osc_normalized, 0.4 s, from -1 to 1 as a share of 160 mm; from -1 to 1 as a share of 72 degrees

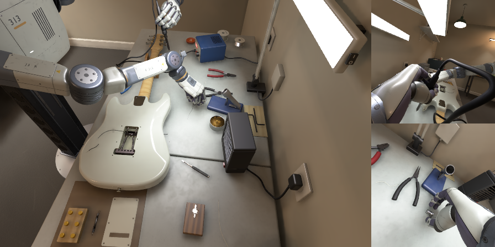R 639 164 23, 0 0 -100, 100 -5 0, 28, tips 15 25 124, 23 69 125, 6 69 125, -10 40 66, -21 39 60. L 433 302 288, -37 -82 -44, -70 56 -45, 0, tips 16 -41 122, 21 -51 124, 4 -52 123, -13 -60 120, -28 -51 108. Base. Camera 806 -482 716, -19 58 -79, 95 31 0

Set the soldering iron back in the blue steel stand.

[-0.001, 0.001, -0.029, 0.000, 0.000, 0.000, 0.40, 0.000, 0.000, 0.000, 0.000, 0.000, 0.000, 0.000, 0.000, 0.000, 0.000, 0.000, 0.000, 0.000, 0.000, 0.000, 0.000, 0.000, 0.000, 0.000, 0.000, 0.000, 1.00, 0.000, 0.000, 0.000, 0.000, 0.000, 0.000, 0.000, 0.000, 0.000, 0.000, 0.000, 0.000, 0.000, 0.000, 0.000, 0.000, 0.000, 0.000]
